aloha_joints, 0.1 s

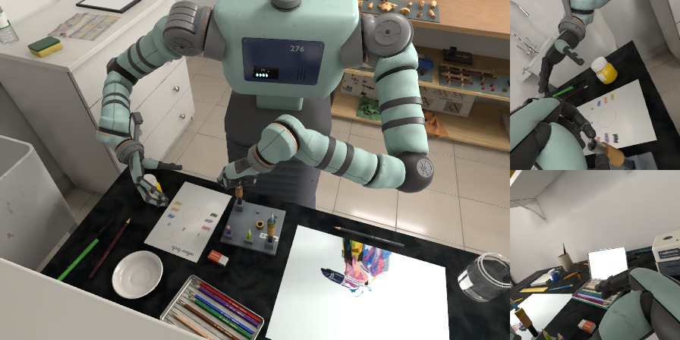R joints -12 54 6 128 112 -38 35, 388 -229 890, 5 94 -34, 100 -5 0, 81, tips 13 -10 103, 18 89 104, 3 90 105. L joints 63 27 -58 119 80 -86 44, 352 -80 853, -7 -2 -100, -25 97 0, 13, tips 14 -21 90, 14 -57 91, 5 -37 59. Torso joints 190. Base. Camera 815 15 1457, -65 -8 -75, -12 99 0
[1.106, 0.463, -1.005, 2.076, 1.398, -1.507, 0.767, 0.16, 0.014, -0.021, 0.090, 0.014, -0.057, 0.091, 0.005, -0.037, 0.059, -0.208, 0.936, 0.107, 2.233, 1.951, -0.659, 0.616, 1.00, 0.013, -0.010, 0.103, 0.018, 0.089, 0.104, 0.003, 0.090, 0.105, 0.190, 0.000, 0.000, 0.000]

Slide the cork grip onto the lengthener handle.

[1.161, 0.468, -1.003, 2.105, 1.421, -1.549, 0.824, 0.36, 0.013, -0.008, 0.092, 0.013, -0.070, 0.092, 0.005, -0.037, 0.061, -0.208, 0.935, 0.107, 2.232, 1.952, -0.660, 0.614, 1.00, 0.013, -0.010, 0.103, 0.018, 0.089, 0.104, 0.003, 0.090, 0.105, 0.190, 0.000, 0.000, 0.000]
